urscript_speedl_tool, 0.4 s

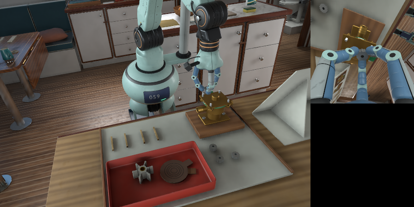R 151 427 696, 1 100 0, -5 0 100, 18, tips 0 -16 146, 15 8 146, -15 8 146. Base. Camera 593, -5 56 82, 100 8 0

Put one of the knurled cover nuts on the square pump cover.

speedl(in_tool([0.014, 0.054, 0.028, 0.01, 0.00, -0.33]), a=5)
rq_move(250)
set_thumb([0.000, 0.000, 0.000])
set_index([0.000, 0.000, 0.000])
set_middle([0.000, 0.000, 0.000])
set_base([0.000, 0.000, 0.000])
